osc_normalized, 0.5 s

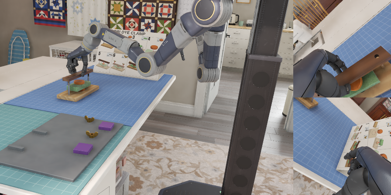R 291 -366 164, 0 0 -100, 100 0 0, 72, tips 15 -12 123, 15 105 124, 6 43 75, -9 40 66, -21 39 60. L 665 10 108, 0 0 -100, -100 4 0, 27, tips 15 -25 124, 24 -67 126, 6 -67 126, -10 -42 56, -22 -42 51. Base. Camera 31 1125 435, 24 -91 -32, -96 -28 6

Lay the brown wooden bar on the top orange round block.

[0.000, 0.000, 0.000, 0.000, 0.000, 0.000, -0.50, 0.000, 0.000, 0.000, 0.000, 0.000, 0.000, 0.000, 0.000, 0.000, 0.000, 0.000, 0.000, 0.000, 0.000, 0.000, 0.002, -0.002, -0.066, 0.000, 0.000, 0.000, 0.74, 0.000, 0.000, 0.000, 0.000, 0.000, 0.000, 0.000, 0.000, 0.000, 0.000, 0.000, 0.000, 0.000, 0.000, 0.000, 0.000, 0.000, 0.000]
